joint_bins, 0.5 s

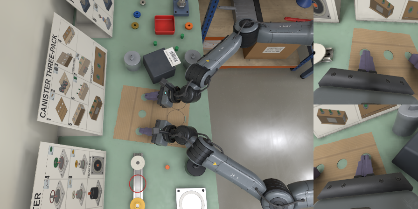R joints 71 21 -74 71 -42 -61 -63, 759 -145 20, 78 -21 -59, -26 -97 0, 0. L joints 65 11 -62 59 -29 -38 -105, 788 11 19, 77 -23 -59, -29 -96 0, 0. Torso joints 327. Base. Camera 765 211 954, -4 -32 -95, -100 5 3

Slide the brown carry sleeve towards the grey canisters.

112 127 161 148 81 109 151 14 124 137 139 151 96 115 143 0 128 128 128 128
